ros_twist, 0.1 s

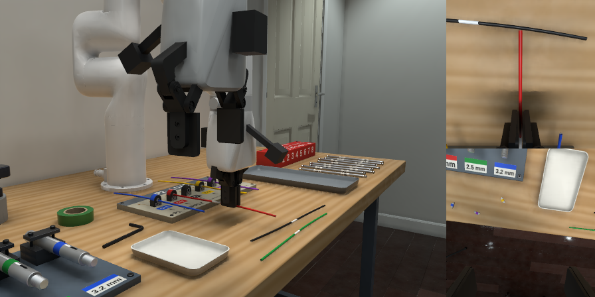R 500 -38 987, 0 0 -100, 0 100 0, 89. L 396 227 851, 0 0 -100, -14 -99 0, 3. Camera 686 -372 1033, -45 88 -15, 89 45 0

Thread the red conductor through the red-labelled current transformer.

right_twist: {linear: {x: 0.000, y: -0.001, z: 0.000}, angular: {x: 0.00, y: 0.00, z: 0.00}}
right_gripper: {position: 0.089}
left_twist: {linear: {x: -0.184, y: 0.025, z: -0.004}, angular: {x: 0.00, y: 0.00, z: 0.00}}
left_gripper: {position: 0.006}
